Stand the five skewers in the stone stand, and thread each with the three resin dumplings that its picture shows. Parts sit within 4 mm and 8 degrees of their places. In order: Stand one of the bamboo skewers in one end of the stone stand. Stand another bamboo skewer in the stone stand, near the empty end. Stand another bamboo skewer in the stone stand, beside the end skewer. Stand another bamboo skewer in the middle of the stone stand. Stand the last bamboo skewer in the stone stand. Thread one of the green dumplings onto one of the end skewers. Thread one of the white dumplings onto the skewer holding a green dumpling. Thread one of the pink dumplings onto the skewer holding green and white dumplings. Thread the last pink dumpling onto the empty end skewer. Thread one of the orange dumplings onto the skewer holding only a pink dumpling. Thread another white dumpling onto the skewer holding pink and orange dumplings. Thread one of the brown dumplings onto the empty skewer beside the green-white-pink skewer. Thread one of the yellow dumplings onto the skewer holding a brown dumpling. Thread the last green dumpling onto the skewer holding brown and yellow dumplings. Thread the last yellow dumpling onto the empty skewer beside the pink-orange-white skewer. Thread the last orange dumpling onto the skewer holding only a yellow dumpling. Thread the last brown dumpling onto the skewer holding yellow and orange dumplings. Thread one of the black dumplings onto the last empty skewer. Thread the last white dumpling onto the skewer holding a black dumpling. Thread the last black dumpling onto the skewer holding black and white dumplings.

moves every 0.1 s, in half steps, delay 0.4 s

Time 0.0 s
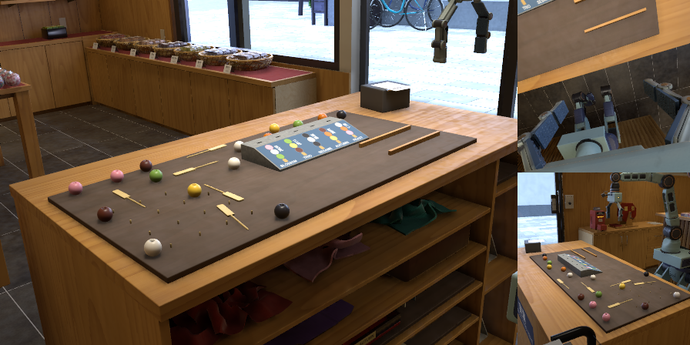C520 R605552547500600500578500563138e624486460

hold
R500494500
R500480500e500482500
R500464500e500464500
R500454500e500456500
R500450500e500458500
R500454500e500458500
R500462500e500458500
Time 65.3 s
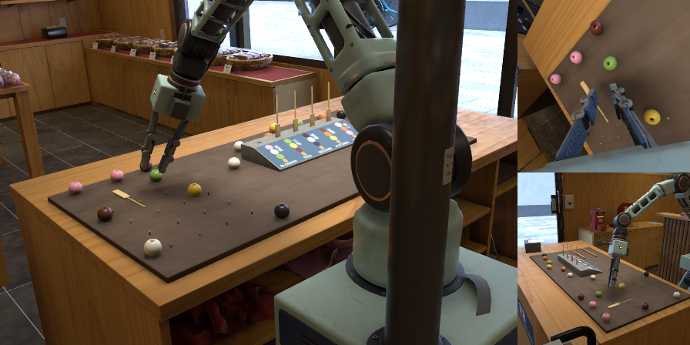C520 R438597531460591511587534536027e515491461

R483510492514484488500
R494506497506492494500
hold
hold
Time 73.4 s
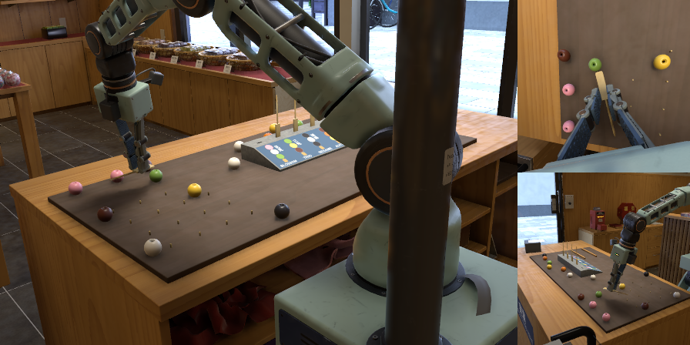C520 R433595531499596526582516446014e483502445

R567482548494536541500
R569482547494536541500
R569480547494534541500
R567482546495534543500
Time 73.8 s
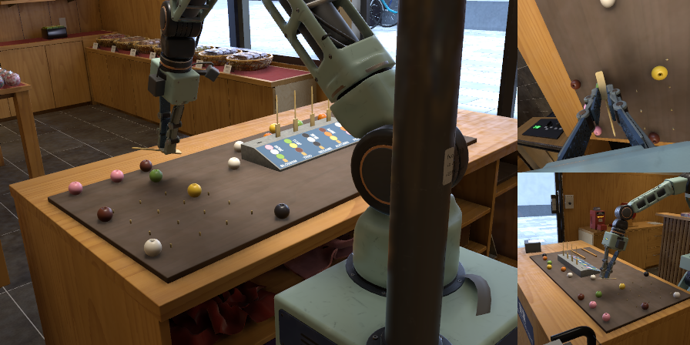C520 R448589541475594525556535425014e500491450

R566484544494536544500
R564488543492536543500
R563492541494534541500
R561496540494536541500
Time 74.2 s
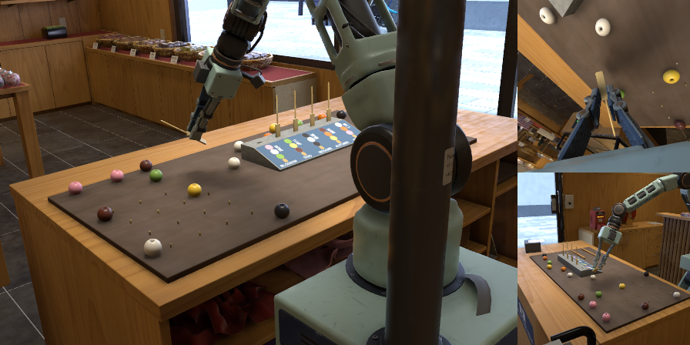C520 R463585552454584530521543412014e517486455

R561500537494536544500
R560504536494536544500
R560508536495536543500
R557512533494536541500
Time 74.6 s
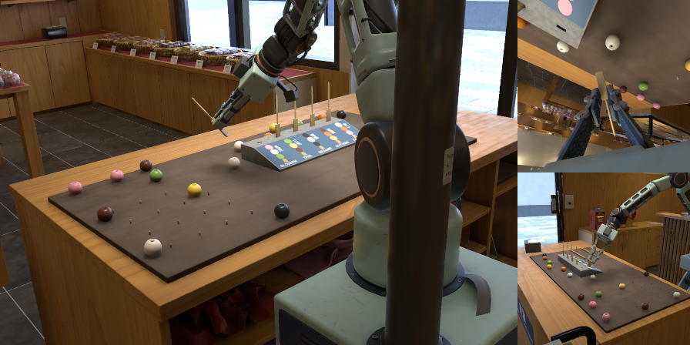C520 R477582561439568541484539410014e532485460

R551516530494536541500
R547520526494534541500
R537522519495528534500
R521518512498520523500
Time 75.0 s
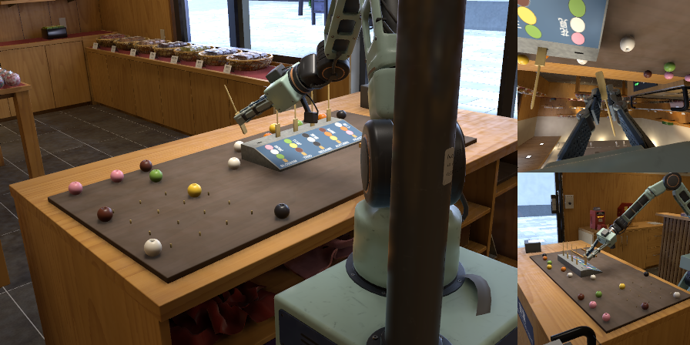C520 R491583569433549556449524417014e544488464

R509512506499512513500
hold
hold
R500498500500500500500
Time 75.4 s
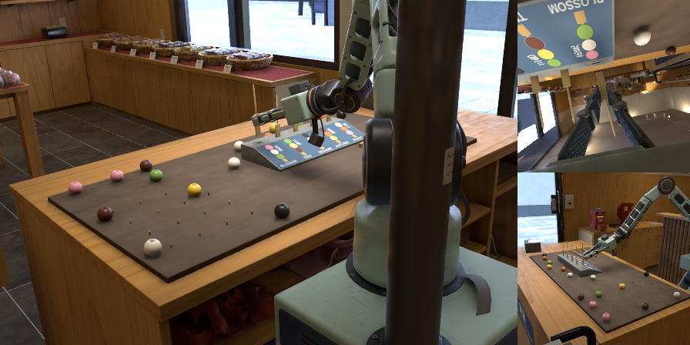C520 R500588574436534569428503431014e551494470

R500500500
hold
R499502499
R497506500500502500500
R496510501
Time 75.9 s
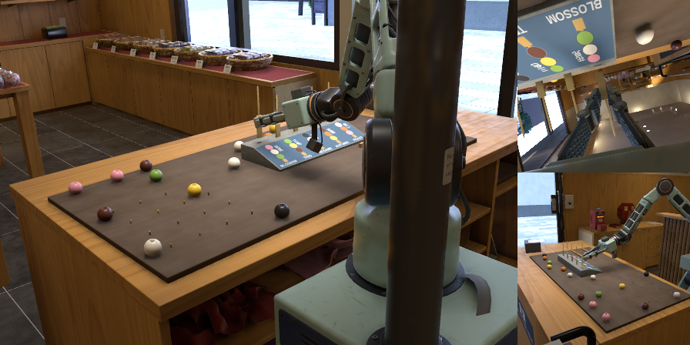C520 R500589574437532571425500434014e551496472

R497510500
R499508501
R500510500
R500510500
R500510500
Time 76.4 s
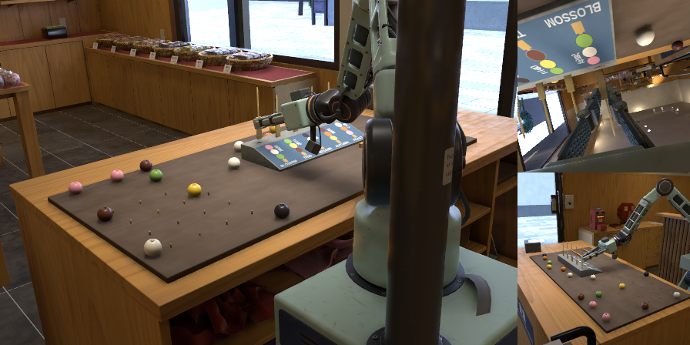C520 R500590574438532571425500434014e551496472

R500512500
R500512500
R500512500
R500512500
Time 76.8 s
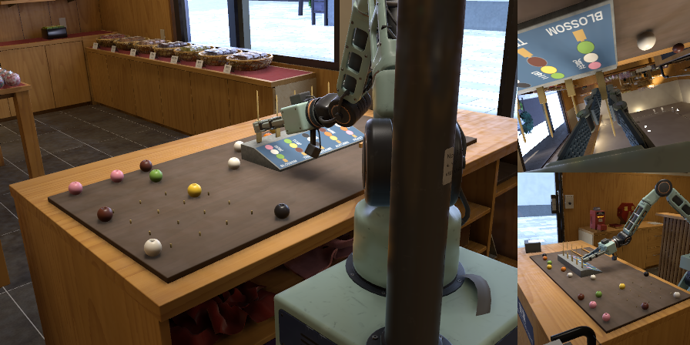C520 R500592574438532571425500434014e551497473

R500512500
R500508500
R500506500
R500506500
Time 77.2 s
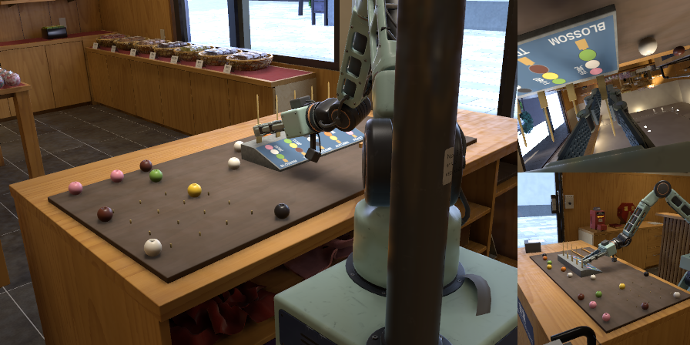C520 R500595574438532571425500434014e551499475

R500506500
R500506500
R500506500
R500506500
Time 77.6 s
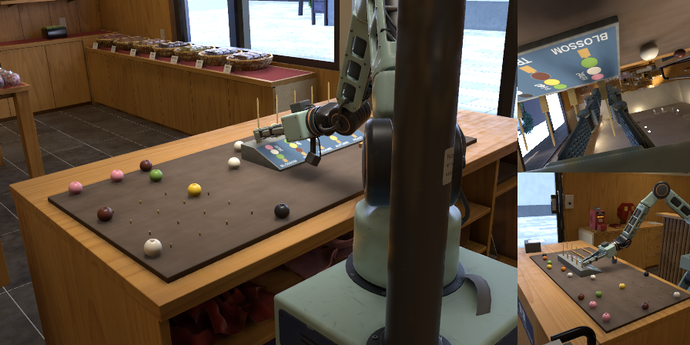C520 R500597574438532571425500434014e551500476

R500508500
R500500500
hold
hold
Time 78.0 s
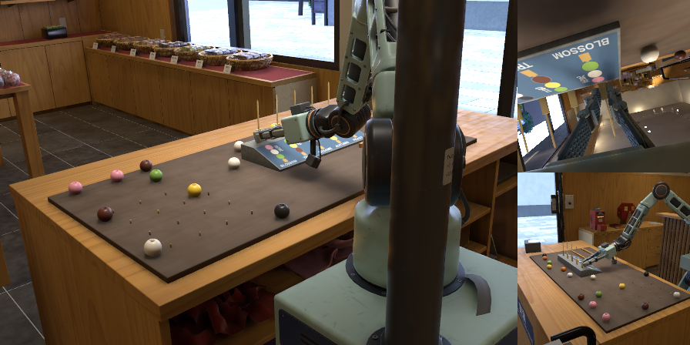C520 R500598574438531572425500434014e551501477

hold
hold
hold
R500500503500490500500
